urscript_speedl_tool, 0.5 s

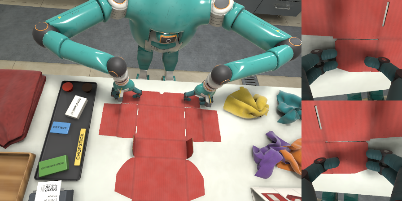R -55 736 369, 13 99 -2, -99 13 5, 45, tips 0 -30 129, 12 33 133, -12 33 133. L 268 736 359, -13 99 0, -99 -13 4, 46, tips 0 31 130, 12 -33 132, -12 -33 132. Base. Camera 742, 6 90 43, 100 -7 0

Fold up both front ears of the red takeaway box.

speedl(in_tool([-0.001, -0.032, -0.060, 0.00, 0.00, 0.00]), a=5) # right
rq_move(192) # right
set_thumb([0.000, 0.000, 0.000]) # right
set_index([0.000, -0.006, -0.003]) # right
set_middle([0.000, -0.006, -0.003]) # right
speedl(in_tool([0.003, 0.031, -0.059, 0.00, 0.00, 0.00]), a=5) # left
rq_move(191) # left
set_thumb([0.000, 0.000, 0.000]) # left
set_index([0.000, 0.006, -0.002]) # left
set_middle([0.000, 0.006, -0.001]) # left
set_base([0.000, 0.000, 0.000])
